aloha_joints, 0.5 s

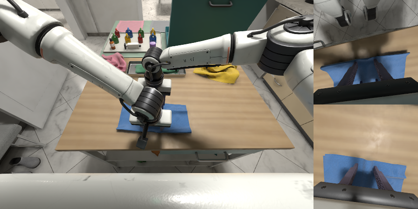R joints 94 6 -110 82 -83 71 78, 461 9 835, 0 0 -100, -7 -100 0, 60. L joints 108 7 -123 119 -101 58 -70, 352 17 837, 21 -1 -98, 7 100 0, 62. Torso joints 352. Base. Head 0 55. Camera 141 0 1310, 57 0 -82, 0 -100 0
[1.889, 0.117, -2.152, 2.076, -1.770, 1.011, -1.228, 0.49, 1.635, 0.113, -1.928, 1.424, -1.451, 1.235, 1.353, 0.47, 0.352, 0.000, 0.000, 0.000, -0.001, 0.962]

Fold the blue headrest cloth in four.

[1.888, 0.112, -2.154, 2.076, -1.776, 1.012, -1.222, 0.43, 1.631, 0.111, -1.928, 1.417, -1.448, 1.236, 1.347, 0.41, 0.352, 0.000, 0.000, 0.000, -0.001, 0.961]
